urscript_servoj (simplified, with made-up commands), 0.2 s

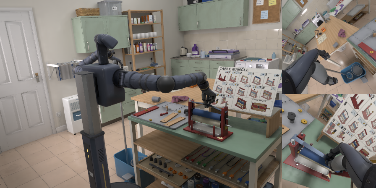R joints 75 95 -79 97 88 -57 6, 447 -556 191, -15 1 -99, 99 -6 -15, 0, tips 16 42 123, 23 51 124, 6 50 123, -10 43 56, -22 42 51. L joints 76 83 -38 128 86 -94 42, 411 345 388, 0 1 -100, -100 0 0, 75, tips 15 -2 125, 24 -92 125, 6 -92 126, -10 -40 66, -21 -40 59. Torso joints 778. Base. Camera -815 -1355 701, 63 73 -26, 74 -67 -8
right: servoj([1.3087, 1.6592, -1.3859, 1.6897, 1.5290, -0.9979, 0.1081])
right: rq_move(255)
right: set_thumb([0.016, 0.042, 0.123])
right: set_index([0.023, 0.051, 0.124])
right: set_middle([0.006, 0.050, 0.123])
right: set_ring([-0.010, 0.043, 0.056])
right: set_little([-0.022, 0.042, 0.051])
left: servoj([1.3213, 1.4504, -0.6618, 2.2312, 1.5038, -1.6446, 0.7272])
left: rq_move(55)
left: set_thumb([0.015, -0.002, 0.125])
left: set_index([0.024, -0.092, 0.125])
left: set_middle([0.006, -0.092, 0.126])
left: set_ring([-0.010, -0.040, 0.066])
left: set_little([-0.021, -0.040, 0.059])
set_torso([0.778])
set_base([0.000, 0.000, 0.0000])

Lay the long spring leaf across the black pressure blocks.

right: servoj([1.3014, 1.6578, -1.3925, 1.6868, 1.5297, -0.9834, 0.1054])
right: set_thumb([0.018, 0.055, 0.118])
right: set_index([0.021, 0.040, 0.120])
right: set_middle([0.005, 0.048, 0.122])
right: set_ring([-0.011, 0.043, 0.056])
set_base([0.000, 0.000, 0.0004])
